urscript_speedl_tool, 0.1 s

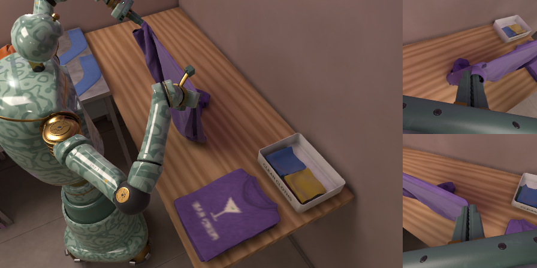R -49 752 801, 34 65 68, 89 0 -45, 2. L -273 735 1235, 74 66 -12, -16 0 -99, 2. Base. Camera 1984, -3 77 64, 100 3 0

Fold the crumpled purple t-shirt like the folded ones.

speedl(in_tool([0.059, 0.040, -0.104, -0.11, 0.14, 0.02]), a=5) # right
rq_move(251) # right
speedl(in_tool([0.091, 0.011, -0.102, 0.03, 0.10, -0.03]), a=5) # left
rq_move(255) # left
set_base([0.000, 0.000, 0.00])
